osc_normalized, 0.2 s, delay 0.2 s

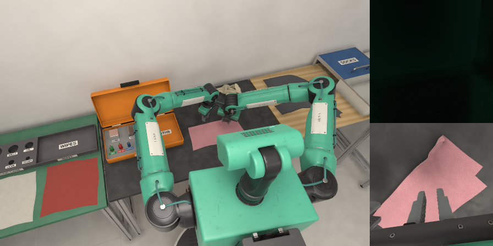R 600 -139 89, 23 -6 -97, -51 -86 -7, 20. L 645 -31 87, 4 4 -100, -71 71 0, 20. Base. Camera -170 224 1142, 60 -10 -79, -17 -98 0

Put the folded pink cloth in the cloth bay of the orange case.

[-0.088, 0.084, -0.030, -0.050, -0.066, 0.317, 0.64, 0.010, -0.101, -0.030, 0.012, -0.010, -0.314, 0.64, 0.000, 0.000, 0.000]
